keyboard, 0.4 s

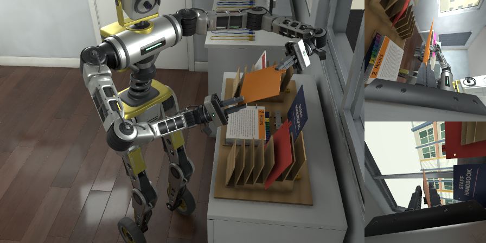R 167 804 1112, 91 -41 -12, 39 91 -10, 19. L 316 752 1240, -78 28 -56, -39 -91 10, 1. Base. Camera 1894, -3 62 78, 100 5 0

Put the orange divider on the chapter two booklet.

R> r1 s1 x19 L> f1 z16
